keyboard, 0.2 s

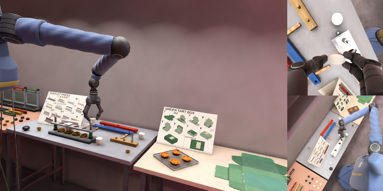R -347 457 1504, 0 100 0, -83 0 -55, 41, tips 0 -32 176, 15 32 178, -15 31 178. Base. Camera 1419, 1 17 99, 100 -7 0

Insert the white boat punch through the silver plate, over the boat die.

> a11 r8 s7 k1 q8 x15
